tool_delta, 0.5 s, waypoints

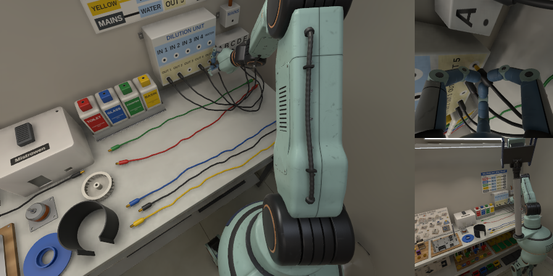R 25 566 722, -53 64 55, 24 74 -63, 14, tips 0 -15 132, 14 6 132, -13 6 132. Base. Head -32 58. Camera 695, 0 85 53, 100 0 0

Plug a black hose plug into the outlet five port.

R500493504507500500487t500504495i489495493m510496493 B500500500
